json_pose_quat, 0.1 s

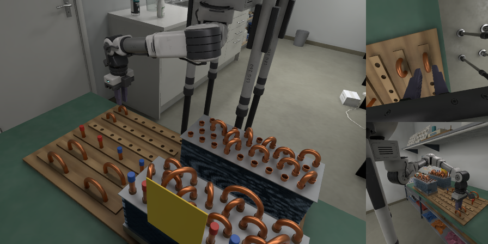R 550 -216 83, 0 1 -100, -100 -1 0, 22. Base. Camera 1113 415 596, -69 -41 -59, -55 83 7
{"arm": {"position": [0.550, -0.216, 0.083], "rotation": [0.002, -0.712, 0.702, 0.003], "gripper": 0.022}, "base": [0.000, 0.000, 0.000]}

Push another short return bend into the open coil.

{"arm": {"position": [0.550, -0.215, 0.076], "rotation": [-0.004, -0.712, 0.702, 0.000]}}
